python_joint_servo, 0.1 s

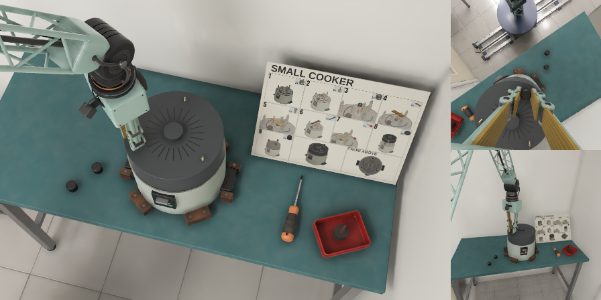R joints 27 33 107 0 40 -165, 678 -329 1026, 0 0 -100, 67 74 0, 28. Torso joints 146. Base. Camera 168 -679 2141, 43 10 -90, 24 -97 0
arm.servo_j([0.469, 0.573, 1.870, -0.001, 0.699, -2.880])
arm.gripper.move(0.028)
torso.move(0.146)
base.move(0.000, 0.000, 0.000)

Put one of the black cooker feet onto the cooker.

arm.servo_j([0.469, 0.583, 1.878, 0.000, 0.679, -2.880])
arm.gripper.move(0.000)
